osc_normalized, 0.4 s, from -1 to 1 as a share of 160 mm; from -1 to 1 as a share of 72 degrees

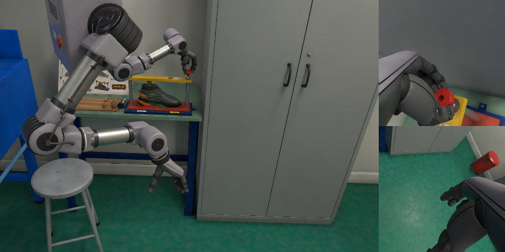R 143 -299 883, -28 -9 -96, 96 6 -29, 96, tips 15 -12 123, 26 105 124, 5 106 125, -16 106 122, -40 102 103. L 600 344 1013, 0 0 -100, -97 -26 0, 29, tips 15 -26 124, 22 -68 125, 5 -70 125, -12 -43 56, -28 -40 51. Base. Camera -267 -1127 1691, 44 74 -51, 87 -50 4

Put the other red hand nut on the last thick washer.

[0.000, 0.000, 0.000, 0.000, 0.000, 0.000, -1.00, 0.000, 0.000, 0.000, 0.000, 0.000, 0.000, 0.000, 0.000, 0.000, 0.000, 0.000, 0.000, 0.000, 0.000, 0.000, 0.002, 0.000, -0.099, 0.000, 0.000, 0.000, 0.72, -0.004, -0.008, -0.009, 0.000, 0.008, -0.004, 0.000, 0.002, -0.006, 0.000, 0.000, 0.000, 0.000, 0.000, 0.000, 0.000, 0.000, 0.000]
